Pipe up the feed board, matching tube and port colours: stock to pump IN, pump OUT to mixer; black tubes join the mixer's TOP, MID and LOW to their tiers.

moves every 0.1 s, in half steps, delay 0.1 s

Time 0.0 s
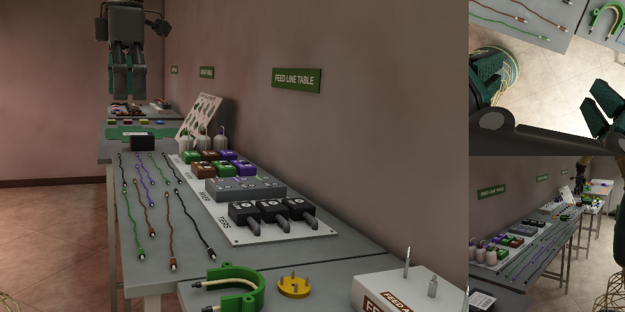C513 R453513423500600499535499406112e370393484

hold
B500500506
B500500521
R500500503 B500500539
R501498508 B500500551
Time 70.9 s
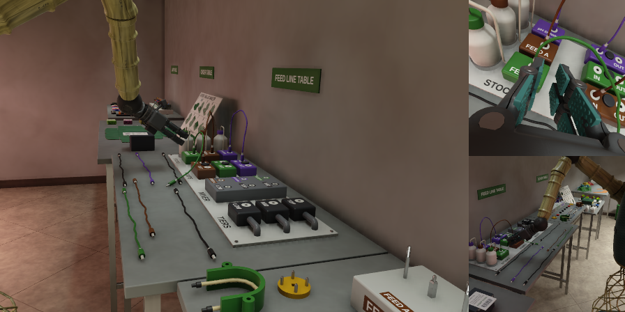C513 R452564608568562539550500414020e415431514

R514508433481488530500
R513508435482486529500
R513508435482486529500
R513510435480488528500e463456493
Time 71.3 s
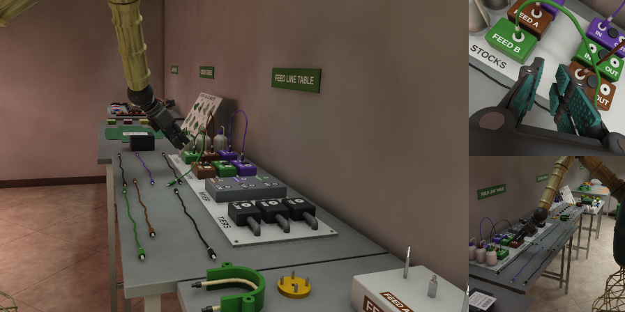C513 R455566594549580535559500419020e415423502

R511506444481490523500e475468494
R510504453483492520500e512492467
R510508453483490520500e552518429
R510512445482488522500
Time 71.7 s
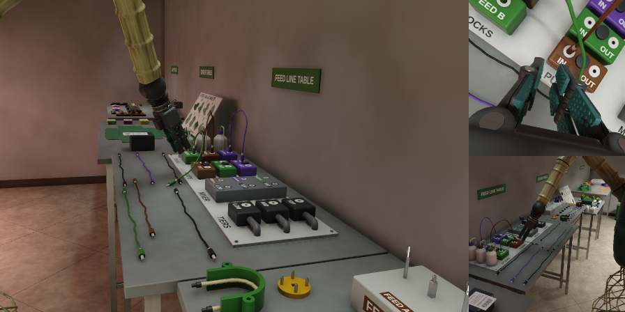C513 R457567582533591527565499424020e417421494

R508512441481488523500
R507510439478488524500
R507512439477486525500e573572402
R507524439478486524500e560570427
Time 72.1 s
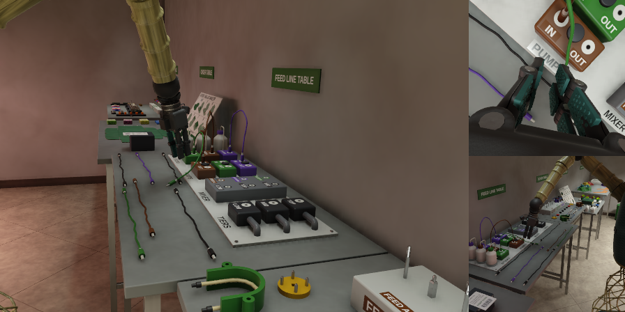C513 R459570569514598514571500430020e434434471

R509538443478488521500
R505544462483492513500
R502542484491496506500
R499532494
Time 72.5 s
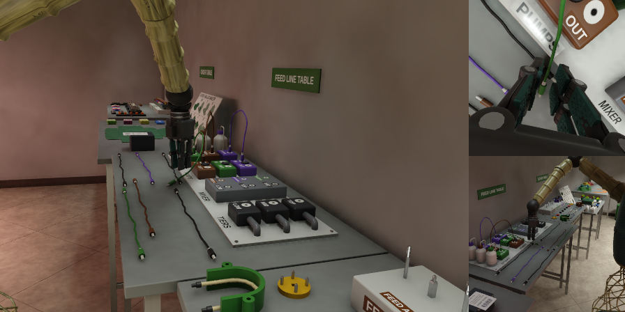C513 R460579560503600503576500435020e441444466

R498518499500500500500
R500508500
hold
hold
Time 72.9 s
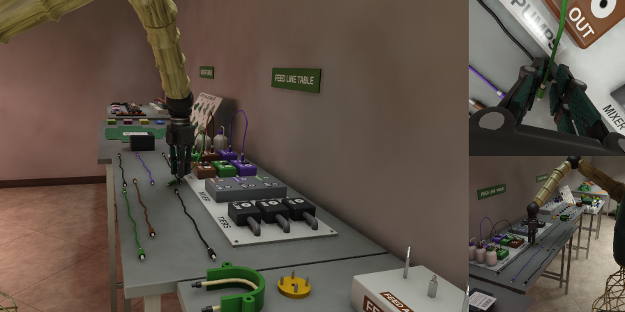C513 R460582560503600503576500435020e442446467

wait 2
R495500496506500495500
R491502491513498489500e486472492
R491502486517498483500e477460494
R489504485522498479500e471452499
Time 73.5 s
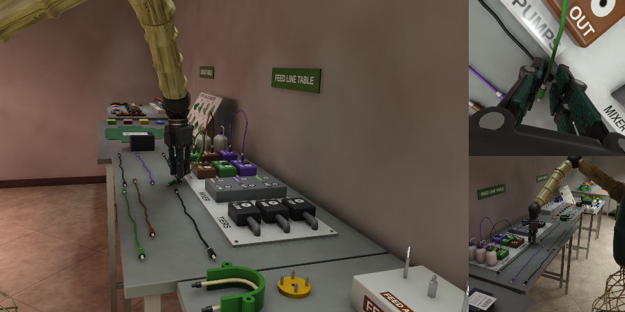C513 R459582558508599510576500435020e439441466

R488508486524496480500e468450514
R491508489520496482500e470456525
R491510491517498487500e478472524
R495516496
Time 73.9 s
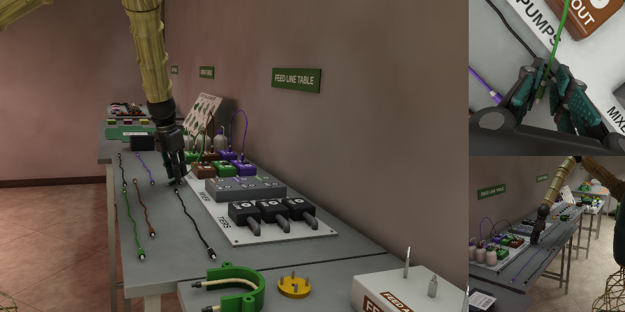C513 R457584556521594526578500437020e433432470

R502516501502500497500
R505512504
R502506504
hold
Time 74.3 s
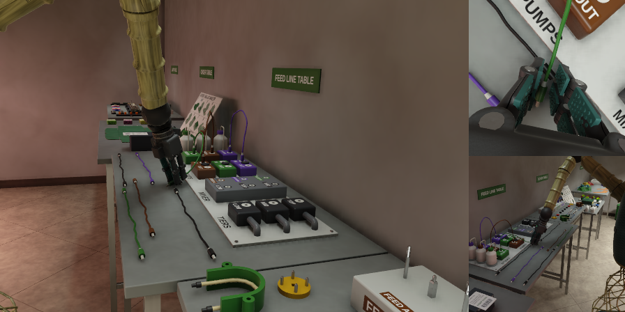C513 R457587556523593528578500437020e434434471

hold
R500500500500500500491
hold
hold
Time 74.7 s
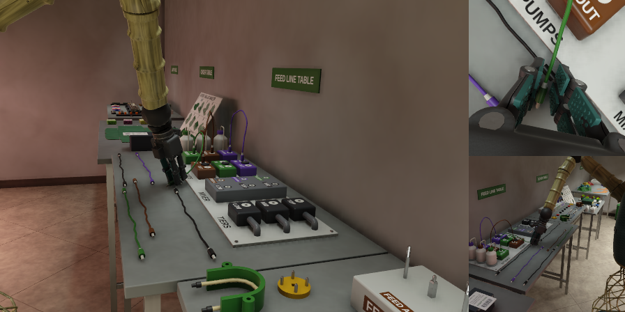C513 R457587556523593528578500437012e434434471

R500500500500500500497
R500500500
hold
hold
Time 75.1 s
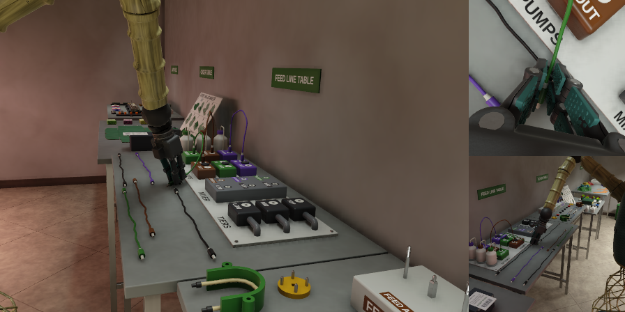C513 R457587556523593528578500437012e434434471

hold
R499486502
R499466502501500498500
R504440508506498495500
R512418514511496491500
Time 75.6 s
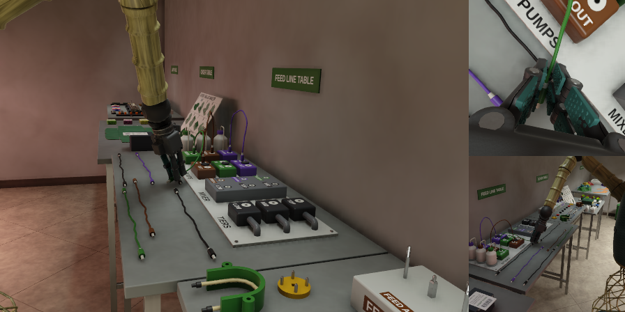C513 R458580557525592530578500438012e431429468

R519404521519494487500e490476421
R526400529526494482500e507502394
R532402531530494480500e517522389
R536404536531492478500e524540392
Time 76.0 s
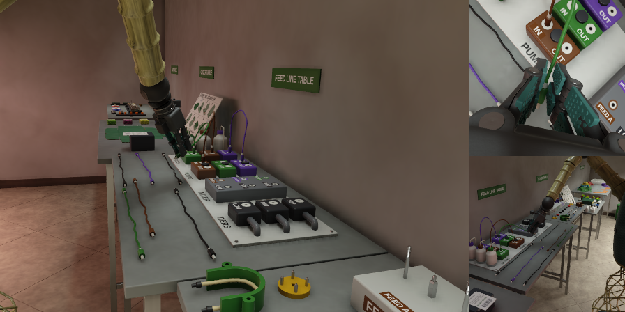C513 R463558562534581547581500442012e431427449

R543418543531492478500e538566404
R554438549532492479500e549590419
R568466556531492481500e558614441
R577488564531492481500e557618472
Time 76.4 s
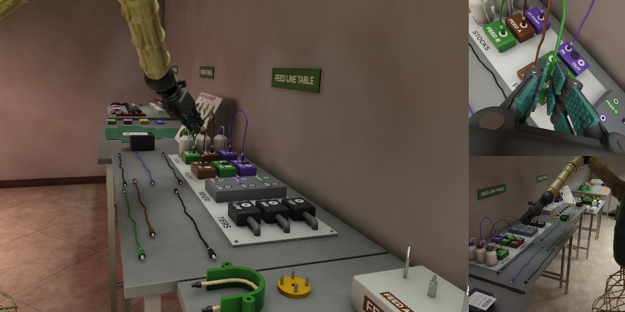C513 R474544573542563566585500447012e440444433

R577510571530494482500e551606508
R570524578529496484500e549604531
R557540578522498486500
R547556571517498490500
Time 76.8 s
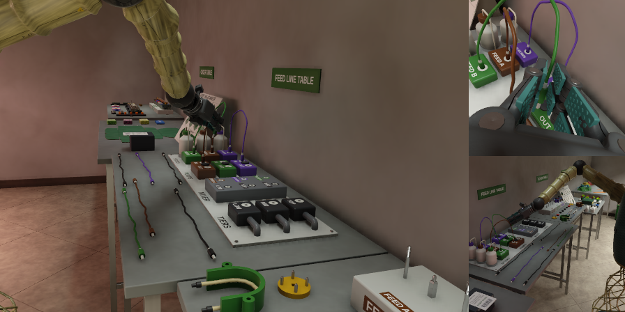C513 R489549589545545577586500450012e450464439

R532566551513498492500
R518572530509500494500
R505562514508500496500
R499550504
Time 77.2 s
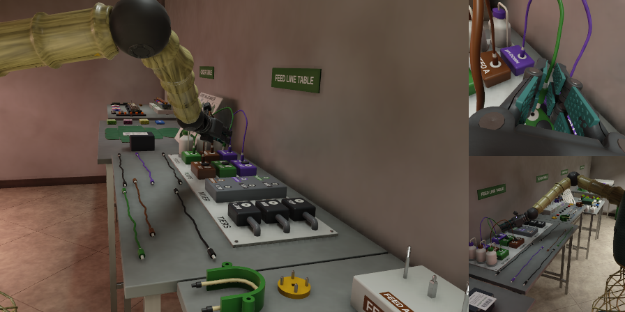C513 R494562596546537580587500450012e455485444

R499536502
R499522502503500500500
R499510502
hold
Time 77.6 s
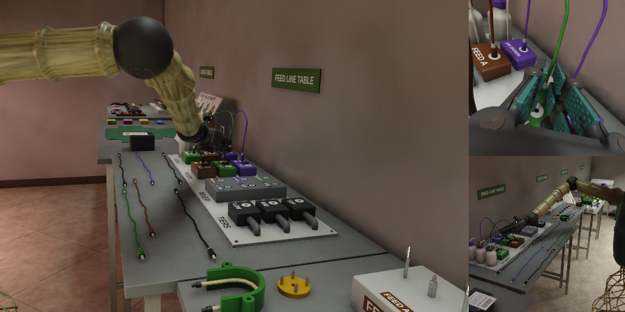C513 R494568597546536581587500450012e456491443

hold
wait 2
R502506504e502512501
R503514507
R500516503
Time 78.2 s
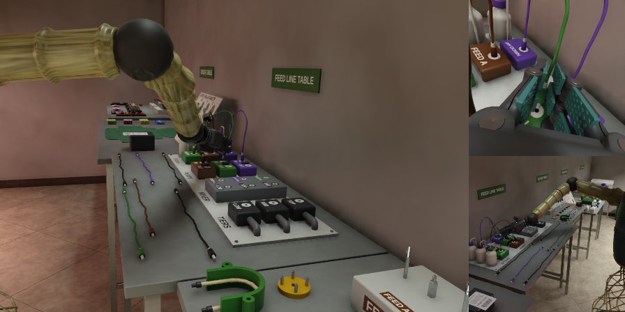C513 R495569597546536581587500450012e456493444

R497514498
R496510495498500499500
R496510495
R495508494495500504500
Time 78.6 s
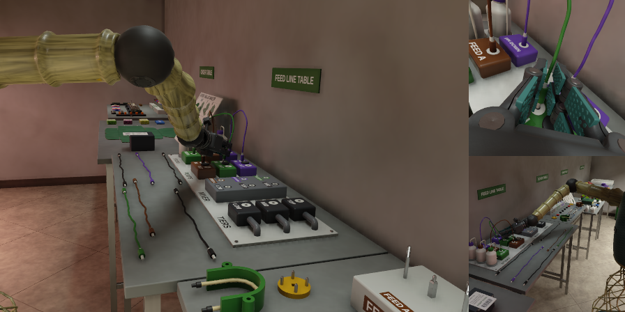C513 R495571597547536581587500450012e456495444

R494506491491500506500
R491506491487500508500
R491506491483500510500
R493508490484500508507
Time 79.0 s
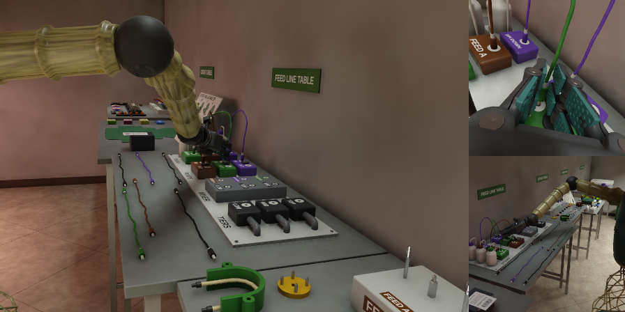C513 R494571596545542578587500450012e455485447

R494508491490500507500
hold
R497508498496500502500
hold
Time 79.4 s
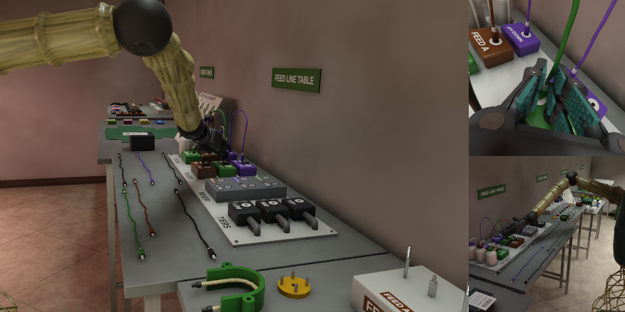C513 R493571595544548576587500450012e455480449

R498508499
hold
hold
R498508496
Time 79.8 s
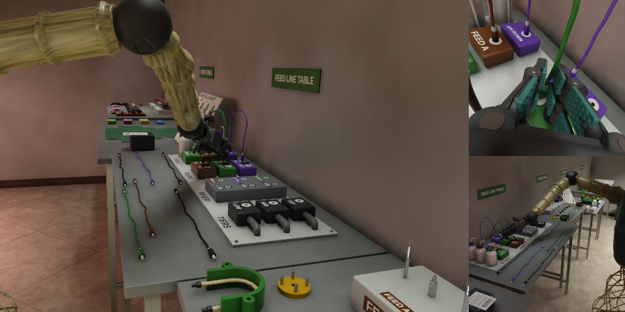C513 R493571595544548576587500450012e454480450

R496508495
R498510496
R498510499498500503490
hold
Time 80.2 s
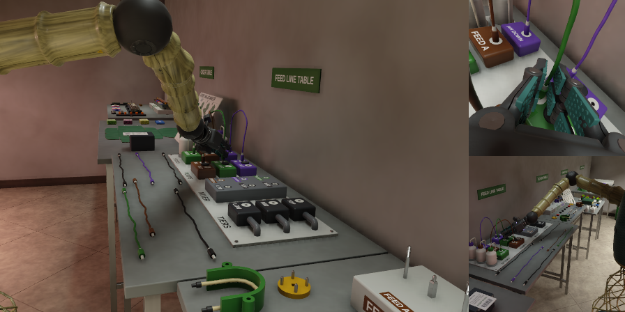C513 R493571594544548576587500450012e455480449

hold
hold
R498510499
R498520499496500502500
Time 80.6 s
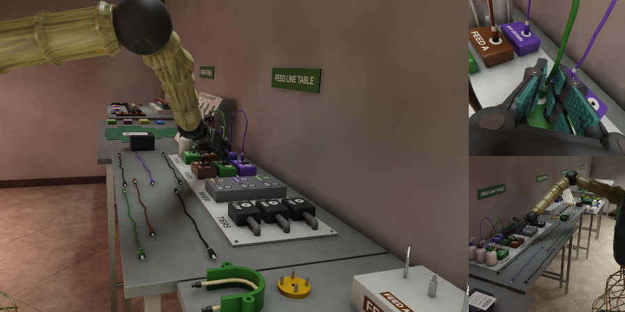C513 R493572594544548576587500450011e454479449

R497532498
R495538496495500504500
R496546495e503518510
R496550495e503518510
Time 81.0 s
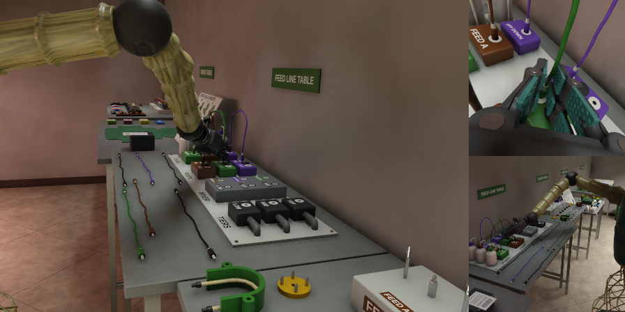C513 R493574594544548576586499450012e455482450

Re501510508
R497526498
R498510499496500502500
R500502500499500502500
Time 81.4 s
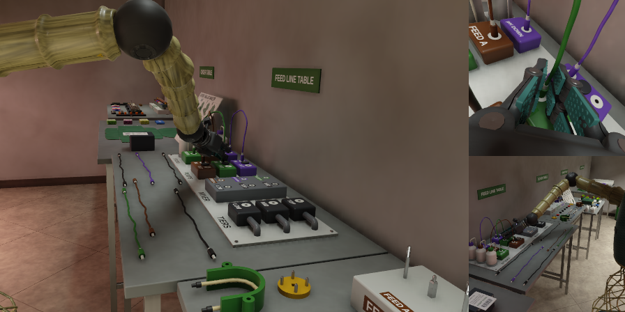C513 R493574594544548576586500450011e455481450

R500496500
R500494500500500500500
hold
hold
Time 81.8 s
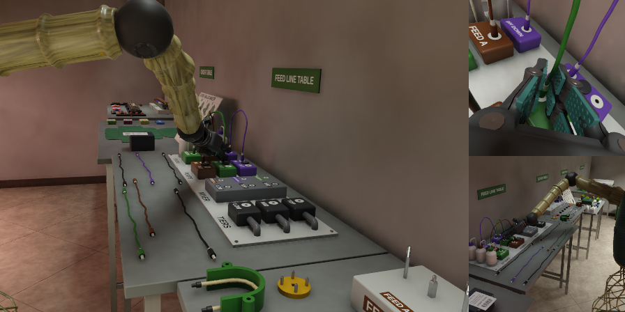C513 R493574594544549576586500450011e455481450

R498498499
hold
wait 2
R498498499500500500510
R498498499500500500509
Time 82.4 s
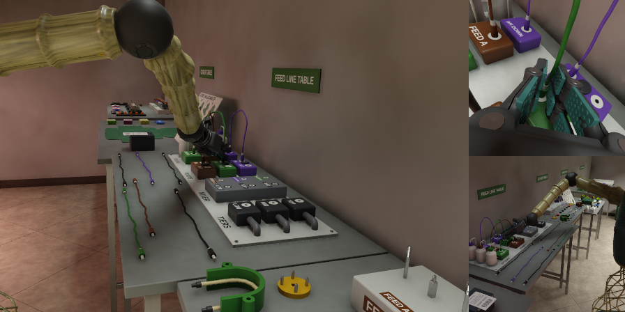C513 R493574594544549576586500450012e455481450

hold
hold
R497498498
R491488486
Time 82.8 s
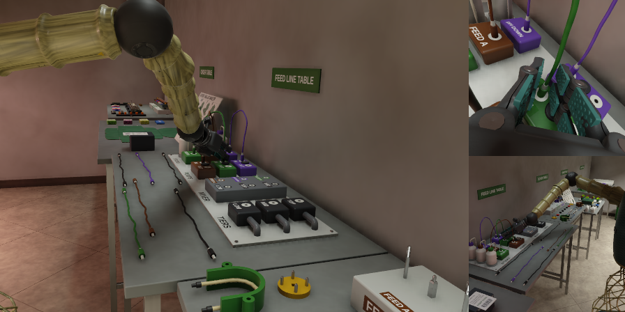C513 R493574594544549576586500450021e455481449

R481474469498498499500
R468460452497496500500
R455454446492494504500e478432455
R447458454484488508500e470408476
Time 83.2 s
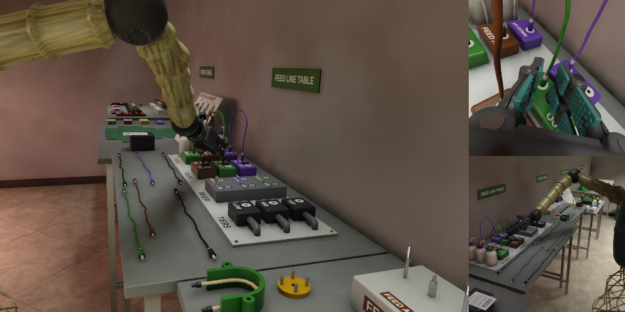C513 R487566584541551575588500452021e452471440

R445466467479482512500e459378512
R445472480475480511500
R446478486472480512500
R449484488470478510500
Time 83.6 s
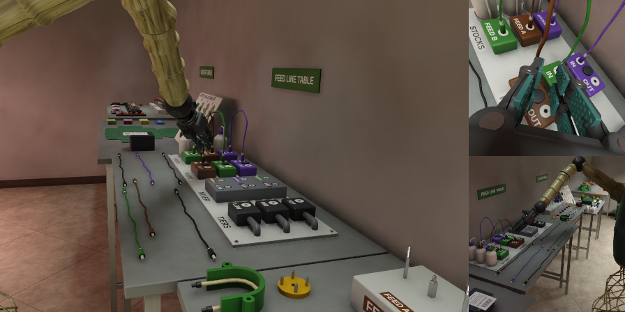C513 R475560579526566570594500465021e441444448

R451488489469478509500
R452494488467478508500
R452500488468478507500
R451504486468478507500
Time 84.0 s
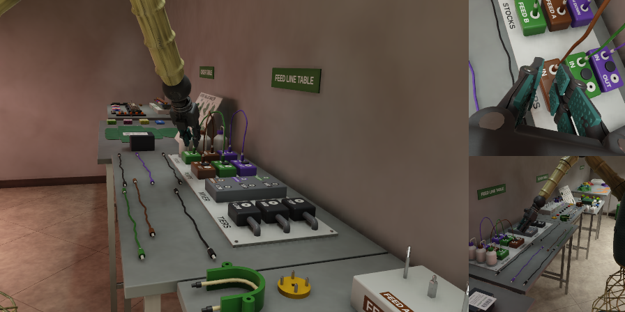C513 R464559576511581557598500481021e423420472

R452510485469478505500
R452516485469478502500
R449520482467478501500
R449522482467478501500e417482611
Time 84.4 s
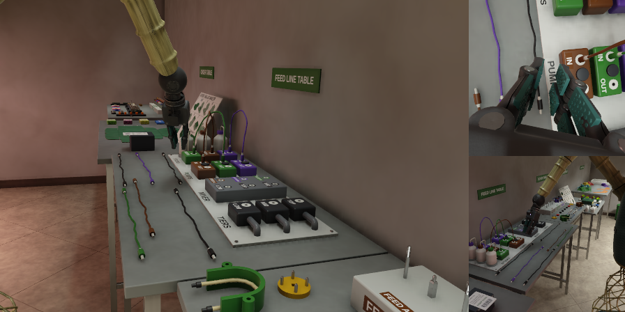C513 R454562572502592538600499498021e406411494

R450526481468478499500e423494607
R451530479468478499500
R451532479470478498500
R449540478469478495500
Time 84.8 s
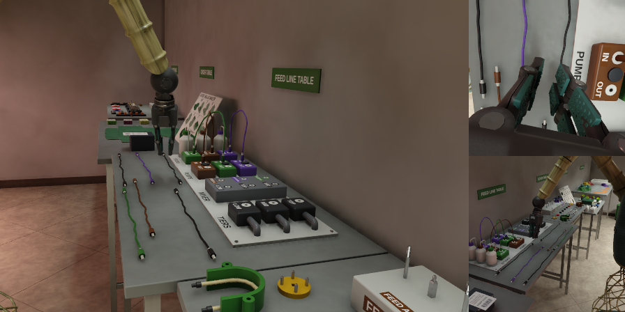C513 R443568567498599516599500514021e391411515

R452550480472480494500
R465554484478486496500
R481552492487492498500
R494538495
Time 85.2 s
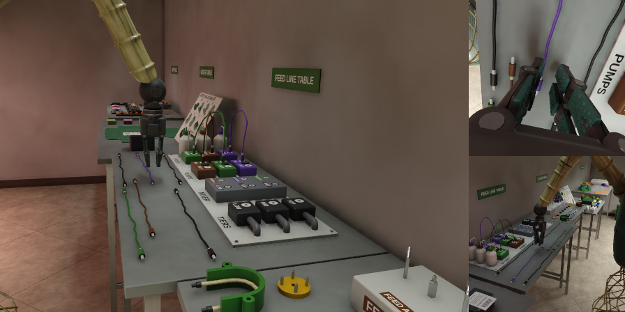C513 R435579564500600500597500525021e383417531

R497522498
R498508499
hold
hold
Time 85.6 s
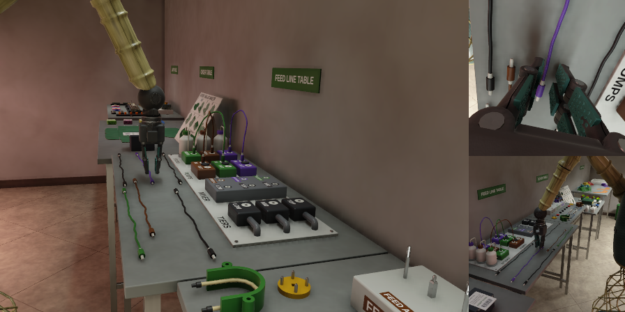C513 R435582564500600500597500525021e384419532

R503506490500498500500
R502514480500496500500
R502522484
R500524493
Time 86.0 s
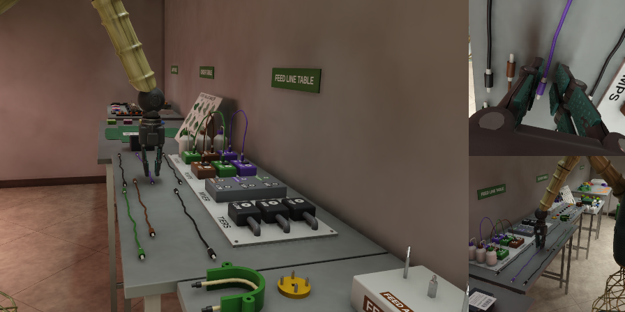C513 R435585561500600500596500527021e387420531

R501524498
R500518500e505514511
R500512500
R497508500
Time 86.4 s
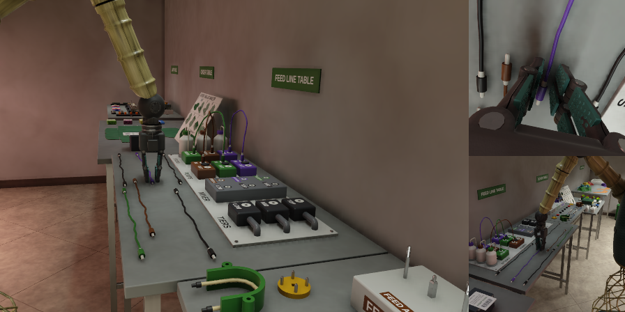C513 R435589561500600500596500527021e389423533

hold
hold
hold
R500500500500498500490
hold
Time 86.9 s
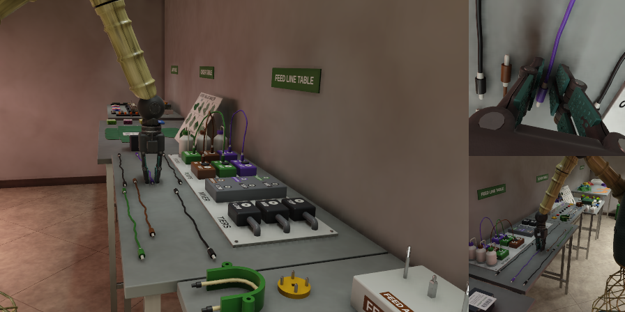C513 R435589561500600500596500527021e389423533

hold
hold
hold
hold
R500488500
